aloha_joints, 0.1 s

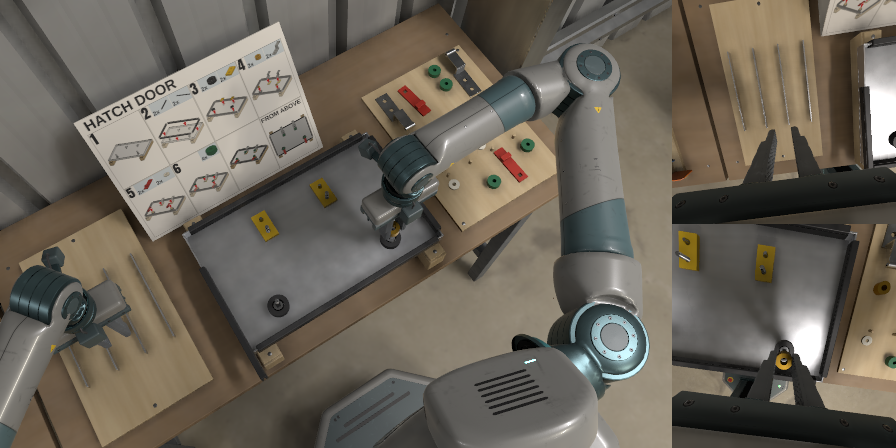R joints 92 41 -85 134 -84 94 -88, 434 -160 106, 0 0 -100, 0 -100 0, 25. L joints 97 65 -87 116 -83 97 -128, 518 370 136, 0 0 -100, 0 -100 0, 26. Torso joints 668. Base. Camera 139 155 1169, 31 -20 -93, -53 -85 0
[1.693, 1.127, -1.519, 2.023, -1.456, 1.688, -2.235, 0.20, 1.611, 0.720, -1.480, 2.330, -1.468, 1.636, -1.529, 0.20, 0.668, 0.000, 0.000, 0.000]

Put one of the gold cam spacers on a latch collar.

[1.693, 1.127, -1.519, 2.023, -1.456, 1.688, -2.235, 0.20, 1.608, 0.723, -1.482, 2.332, -1.472, 1.635, -1.530, 0.12, 0.668, 0.000, 0.000, 0.000]
